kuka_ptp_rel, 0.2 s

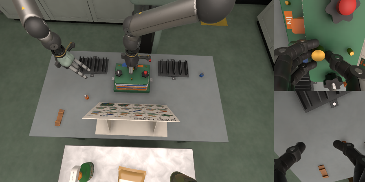R joints 102 86 -122 120 -72 -9 52, 359 -440 154, 1 0 -100, 33 95 0, 51, tips 0 -35 145, 23 102 129, 0 33 147, -23 102 130. L joints 104 -13 -120 106 -55 4 22, 341 -101 152, 0 0 -100, 100 -9 0, 20, tips 0 18 145, 23 -9 144, 0 -21 147, -23 -10 145. Torso joints 863. Base. Camera 777 -79 906, -37 1 -93, -3 100 3

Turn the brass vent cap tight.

R: GRIP(50.4)
L: PTP_REL {A1 0.40, A2 -0.18, A3 -0.32, A4 0.03, A5 0.57, A6 0.34, A7 -23.38}
L: GRIP(6.0)
